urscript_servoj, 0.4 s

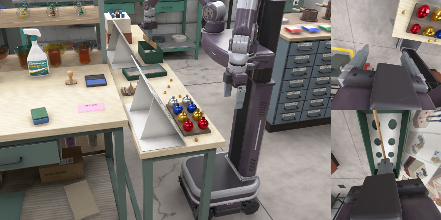R joints 56 48 22 66 -1 44 -156, 335 -598 131, 0 -1 -100, 98 19 -1, 2. L joints 60 16 25 104 0 36 -60, 239 498 226, 0 0 -100, 0 -100 0, 94. Torso joints 795. Base. Camera 808 1577 841, -23 -84 -49, -97 25 2
servoj([0.9770, 0.8341, 0.3871, 1.1558, -0.0113, 0.7601, -2.7261]) # right
rq_move(251) # right
servoj([1.0494, 0.2714, 0.4353, 1.8139, -0.0003, 0.6222, -1.0493]) # left
rq_move(0) # left
set_torso([0.795])
set_base([0.000, 0.000, 0.0000])

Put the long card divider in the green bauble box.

servoj([0.9844, 0.8685, 0.3981, 1.1419, -0.0112, 0.7290, -2.7334]) # right
rq_move(255) # right
set_base([0.000, 0.000, -0.0001])
